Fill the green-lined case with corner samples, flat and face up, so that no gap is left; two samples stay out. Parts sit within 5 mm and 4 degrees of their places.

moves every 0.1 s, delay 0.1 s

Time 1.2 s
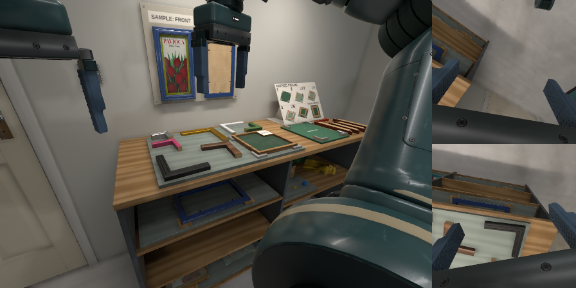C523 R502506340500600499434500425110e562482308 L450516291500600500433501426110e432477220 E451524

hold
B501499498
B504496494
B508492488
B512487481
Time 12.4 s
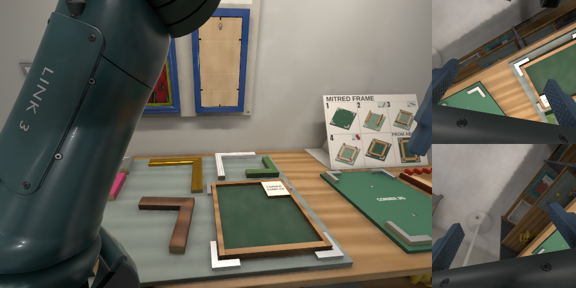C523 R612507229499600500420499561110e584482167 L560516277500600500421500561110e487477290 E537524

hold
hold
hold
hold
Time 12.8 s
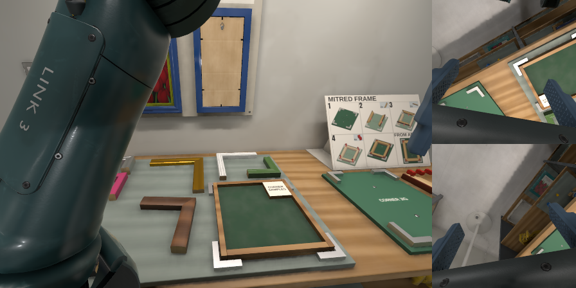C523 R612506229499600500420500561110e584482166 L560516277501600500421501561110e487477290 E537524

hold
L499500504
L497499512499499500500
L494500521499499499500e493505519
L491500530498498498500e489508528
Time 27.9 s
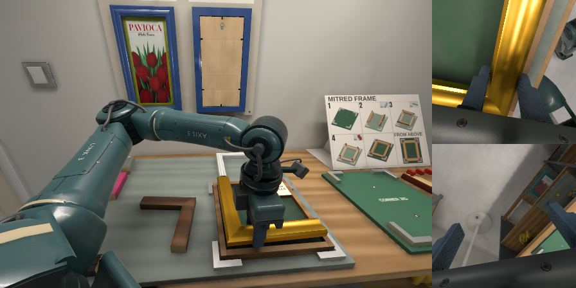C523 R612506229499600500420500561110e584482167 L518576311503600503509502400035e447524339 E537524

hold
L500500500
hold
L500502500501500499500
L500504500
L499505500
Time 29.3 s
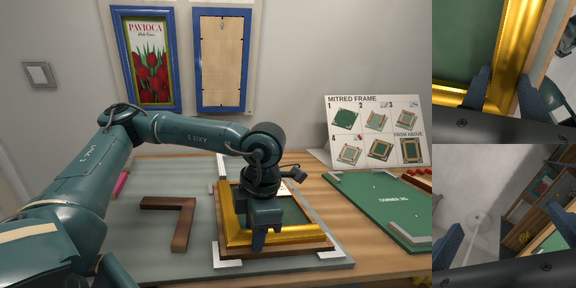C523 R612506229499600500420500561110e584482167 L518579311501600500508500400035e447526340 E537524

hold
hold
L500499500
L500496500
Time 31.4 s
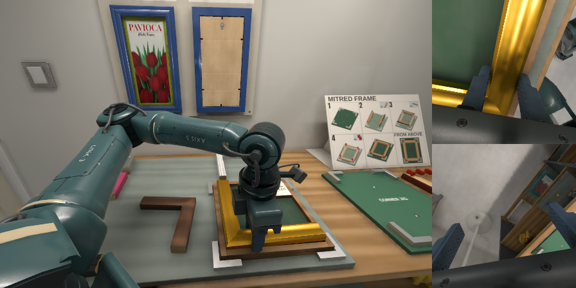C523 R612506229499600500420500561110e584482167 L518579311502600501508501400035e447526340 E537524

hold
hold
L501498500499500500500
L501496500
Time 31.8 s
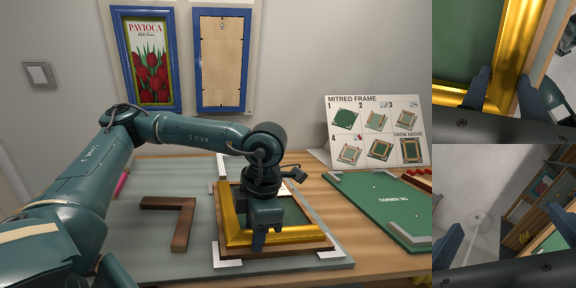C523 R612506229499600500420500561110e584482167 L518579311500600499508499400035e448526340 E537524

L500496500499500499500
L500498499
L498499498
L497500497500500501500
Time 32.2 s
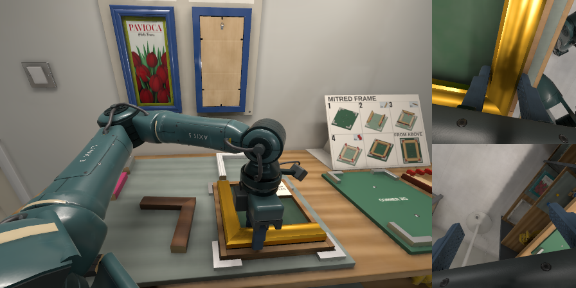C523 R612506229499600500420500561110e584482167 L518578311501600498508498400035e447526340 E537524

L498501498
L499502499
L500502499
L500502499499500500510
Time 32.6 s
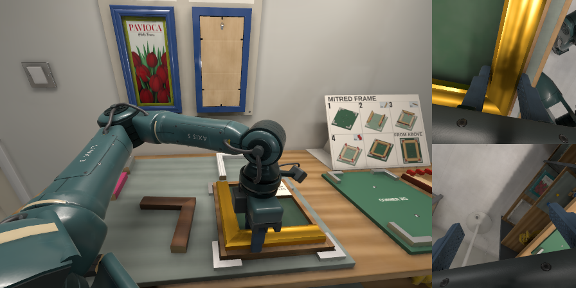C523 R612506229499600500420500561110e584482167 L517578310501600498508498400035e447526340 E537524

L500502499499500500508
hold
hold
hold
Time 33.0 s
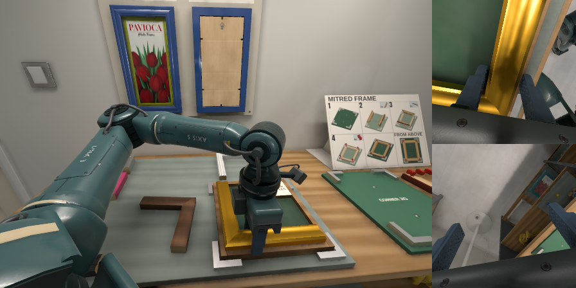C523 R612506229499600500420500561110e584482167 L517579310501600498508498400043e447527340 E537524

L500497500
L500495500
L500496500
hold
hold
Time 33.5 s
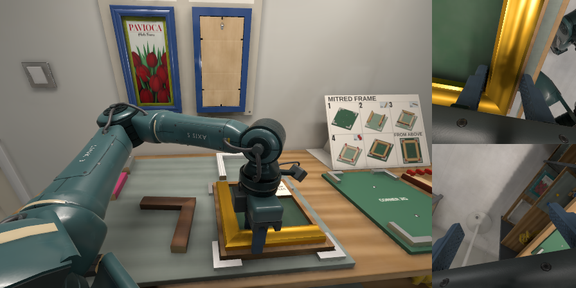C523 R612506229499600500420500561110e584482167 L517577310501600497508497400043e447526340 E537524

L500500500500500500481
hold
hold
hold
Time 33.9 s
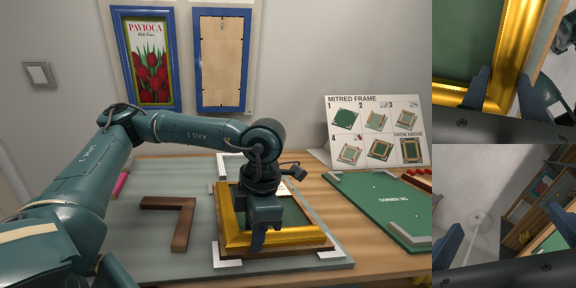C523 R612506229499600500420500561110e584482167 L517577310501600497508497400035e447526340 E537524

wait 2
L500498501
L500496501
L501495502502500499500
L502496503503500498500
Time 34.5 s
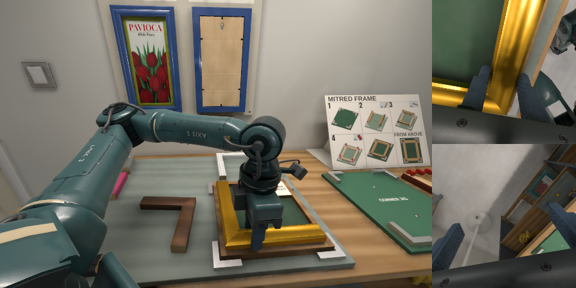C523 R612506229499600500420500561110e584482167 L517576310501600498508498400035e447526340 E537524

L503497503503500498500
L502497503503500498500
L501498502
hold
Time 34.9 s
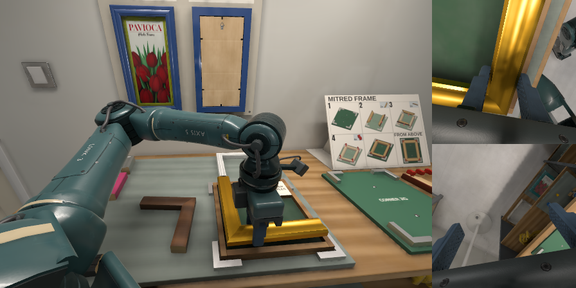C523 R612506229499600500420500561110e584482167 L518575311504600502508502400035e446525339 E537524

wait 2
L500502500
L501505500
L500506500
L499505499
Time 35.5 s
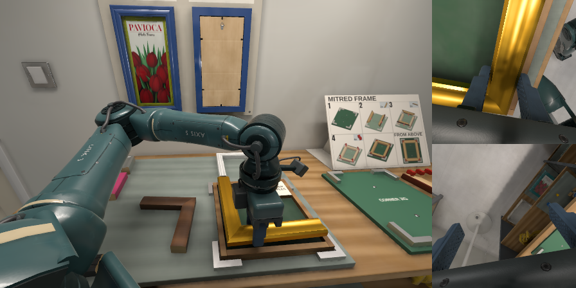C523 R612506229499600500420500561110e584482167 L518576312504600502508502400035e447526340 E537524

L498504498
L498503498500500501500
L499503499499500502500
L500503499498500502500
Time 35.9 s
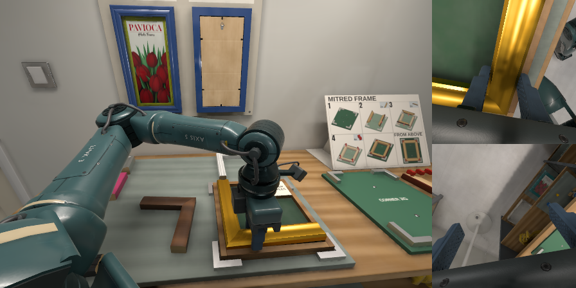C523 R612506229499600500420500561110e584482167 L518578311503600502508502400035e447526340 E537524

L500503500498500502500
L501502500498500502500
hold
hold
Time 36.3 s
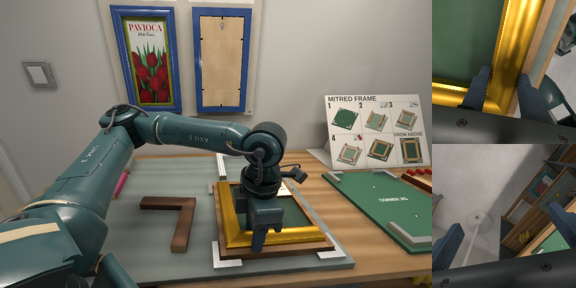C523 R612506229499600500420500561110e584482167 L518579311500600499508499400035e448527340 E537524

L500501501499500500500
L500502501498500500510
L500502500498500500509
hold
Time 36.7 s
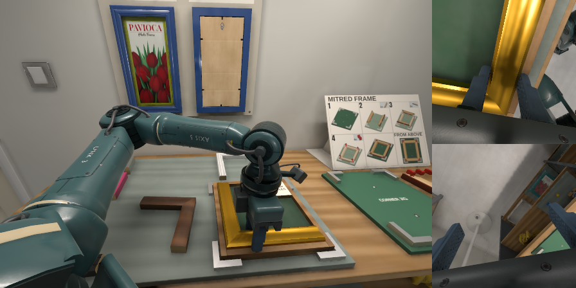C523 R612506229499600500420500561110e584482167 L518579311500600496508496400042e447528340 E537524

L500501499500500500500
hold
hold
L500494500501500500500
L500487503501501500500e499491498
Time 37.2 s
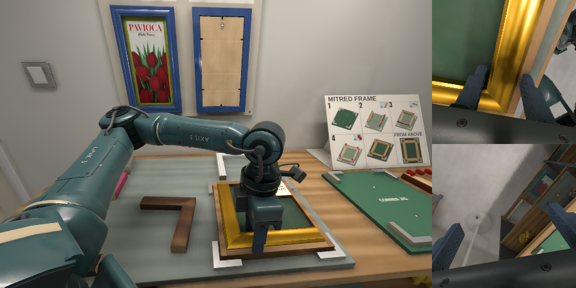C523 R612506229499600500420500561110e584482167 L518579311500600496508496400044e447527340 E537524

L498484512501506500500
L495486524502512500500
L493492539501520500500
L491498551501527500500
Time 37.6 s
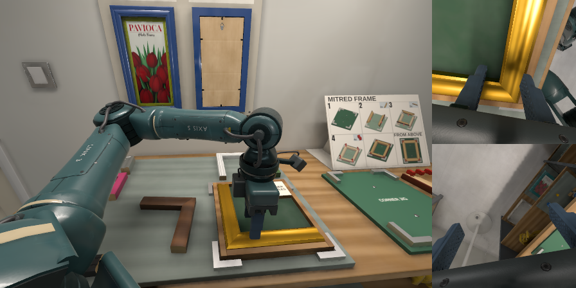C523 R612506229499600500420500561110e584482167 L517573319500600498495498400044e443527339 E537524

L490500559501530499500
L489500561501532499500
L489500561501532500500
L489500562501532500500e498503500
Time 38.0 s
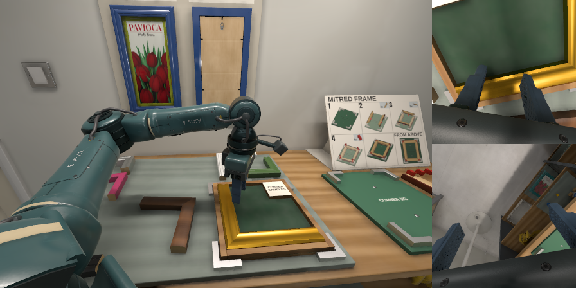C523 R612506229499600500420500561110e584482166 L512573345501600499451499413044e438531339 E537524

L489500562501533500500e504500501
L490500562501533500500e510500502
L490500562501532500500
L490500562501532500500
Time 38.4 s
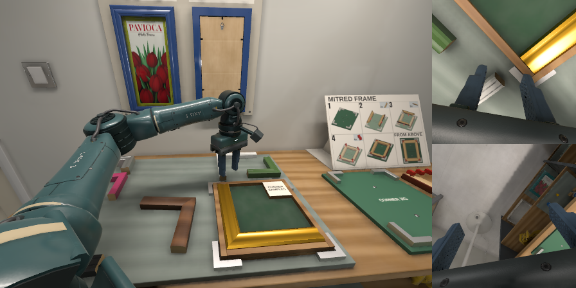C523 R612506229500600500420500561110e584482167 L507573372500600499416500446044e441531340 E537524

L490501558501530500500
L492504551501527500500
L495505537501520500500
L497505523501513500500
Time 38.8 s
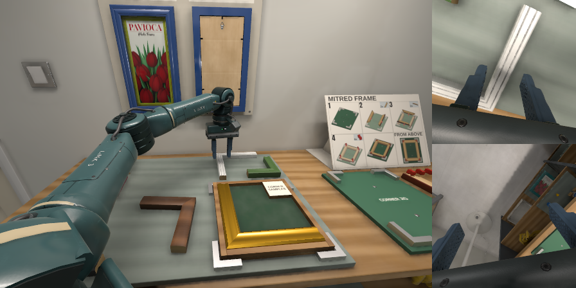C523 R612506229500600500420500561110e584482167 L503574396500600499401500486044e454532341 E537524

L499503511
hold
L501500501
hold
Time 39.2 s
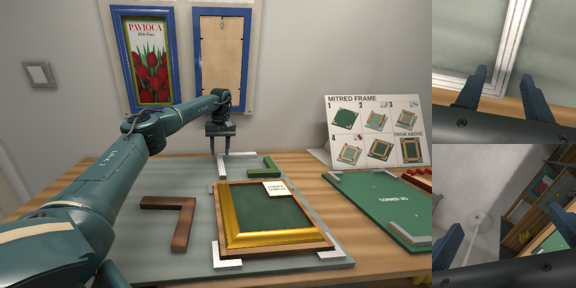C523 R612506229499600500420500561110e584482167 L502575400500600499400500493044e456532341 E537524

hold
L501504500
L501508501500501500500
L500512501
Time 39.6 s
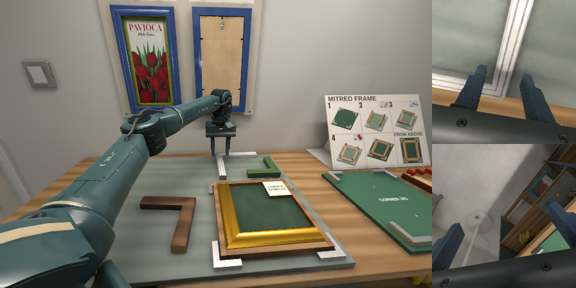C523 R612506229499600500420500561110e584482167 L502577400500600500400500494044e457533341 E537524

L500512501500500500489
L500509500
L500506500
hold
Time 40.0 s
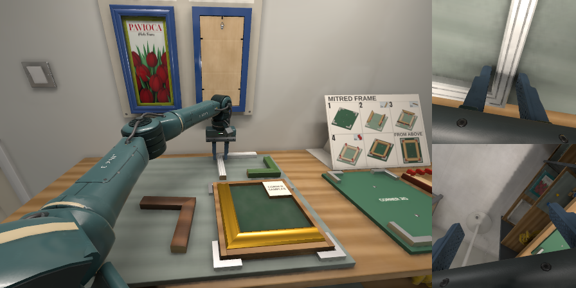C523 R612506229499600500420500561110e584482167 L502581400500600500400500494033e456535342 E537524

hold
L500500500500500500479
hold
hold
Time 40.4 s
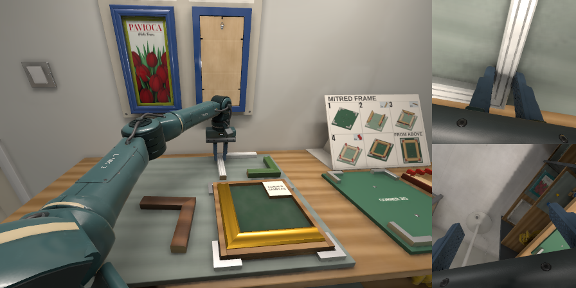C523 R612506229499600500420500561110e584482167 L502581400500600500400500494023e456535342 E537524

hold
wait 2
L500492500
L500484500
L501476496500498500500
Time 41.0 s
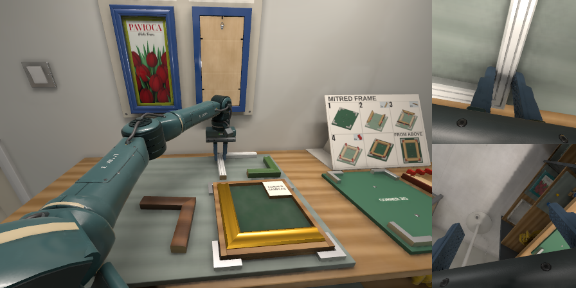C523 R612506229499600500420500561110e584482167 L502579400500600499400500494023e457533341 E537524

L503474491500495500500
L507480478501488500500
L510491464500479500500
L513497451500472500500
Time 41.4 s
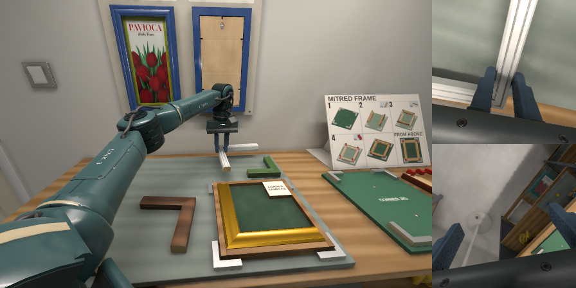C523 R612506229499600500420500561110e584482167 L505570393500600501402500480023e451530341 E537524

L515500442500467500500
L517500438500465499500e481497497
L517500438500465499500
L517500438500465498500
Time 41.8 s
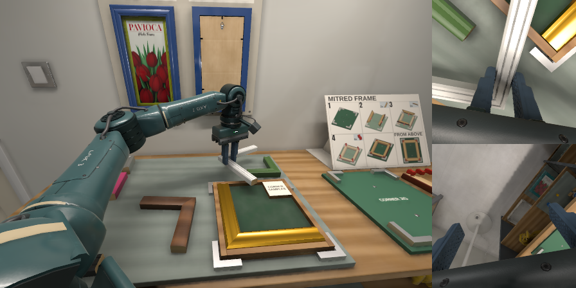C523 R612506229499600500420500561110e584482167 L511569368500600502423501436023e442529340 E537524

L517501438500465498500
L518500438500465498500
L518500439500465498500
L516503443500467498500e514490500
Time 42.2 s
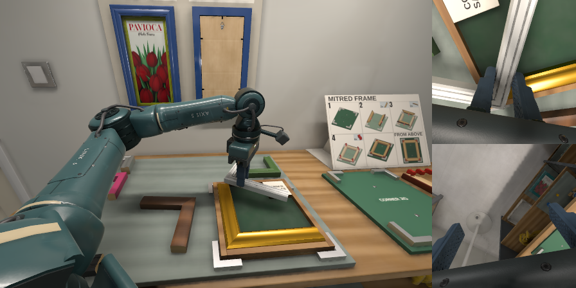C523 R612506229499600500420500561110e584482167 L519569341502600503467503406023e444527340 E537524

L515506449500471497500e515490500
L511507462500479497500e514494500
L507507477500487498500e510497500
L504505490499493499500
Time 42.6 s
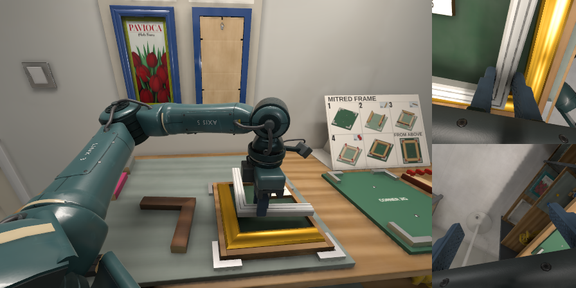C523 R612506229499600500420500561110e584482167 L524572321504600504504504400023e450524340 E537524

L501502497
L500500500500500500500
hold
L500500500
L500502499
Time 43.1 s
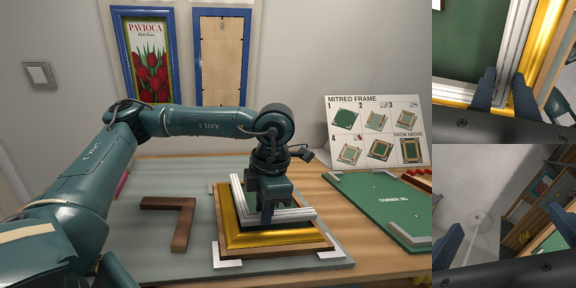C523 R612506229499600500420500561110e584482167 L524573320504600504508504400023e450524340 E537524

L500504499500500499500
L500507499
L500508500
L498506498
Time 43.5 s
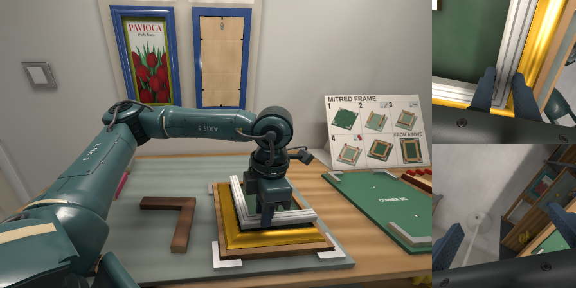C523 R612506229499600500420500561110e584482167 L524575320505600504508504400023e450526340 E537524

L497503497
L498503498499500501500
L500505500497500503500
L501506500497500503500
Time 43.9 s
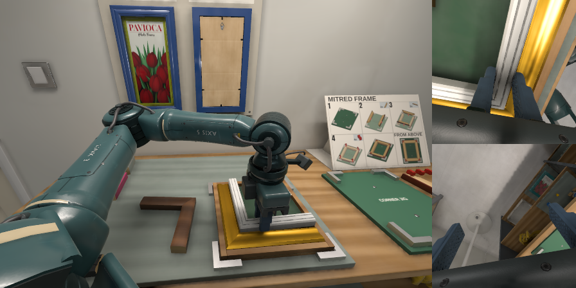C523 R612506229499600500420500561110e584482167 L524577319504600503508503400023e450527340 E537524

L501504501498500502500
hold
hold
hold
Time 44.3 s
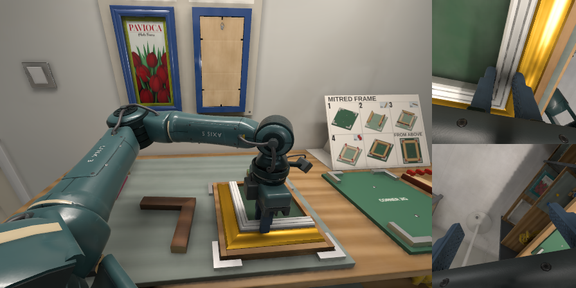C523 R612506229499600500420500561110e584482167 L524578319501600500508500400023e451527340 E537524

L500500500500500500510
L500500500500500500509
hold
hold
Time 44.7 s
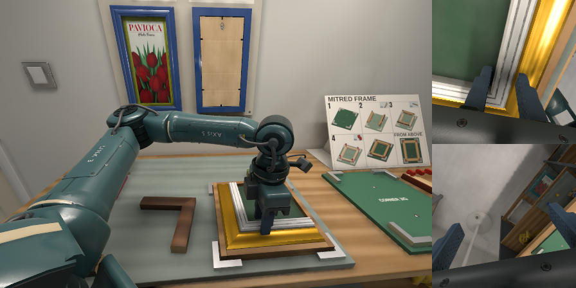C523 R612506229499600500420500561110e584482167 L524578319501600500508500400032e451527340 E537524

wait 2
L499493500
L497487501500498501520
L490486503500490501500
L481490505500481500500
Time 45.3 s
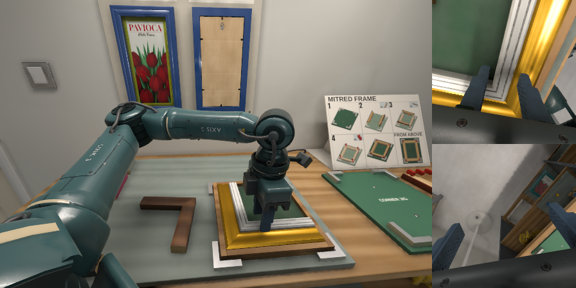C523 R612507229499600500420500561110e584482167 L522574320500600500515500401046e449526340 E537524

L470494509500472500500
L461498511499465501500
L457500511500461501500
L457501511500460500500e454505486
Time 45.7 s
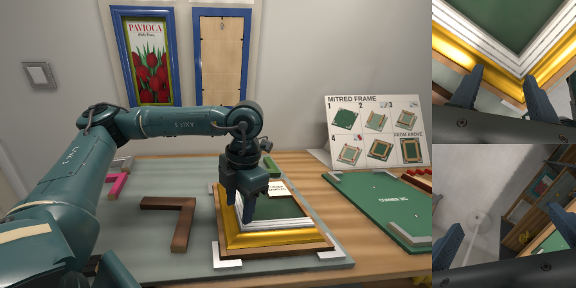C523 R612506229499600500420499561110e584482166 L506573324500600500561500421052e433527337 E537524

L457500512500459500500
L458500512500459500500
L460502511500462501500
L464503510500467501500
